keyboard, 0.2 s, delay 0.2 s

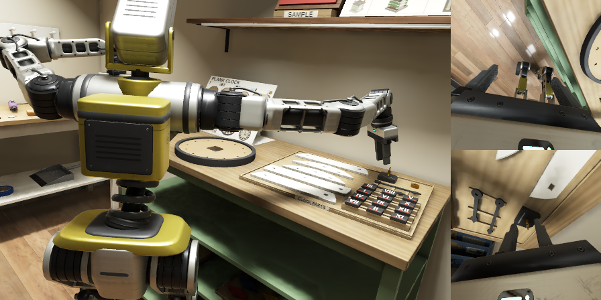R 564 303 1040, 27 96 1, -6 0 100, 34. L -359 216 1107, 0 100 0, 100 0 0, 110. Base. Camera 388, 2 29 96, 100 -8 0

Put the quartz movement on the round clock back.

R> d3 r1 s1
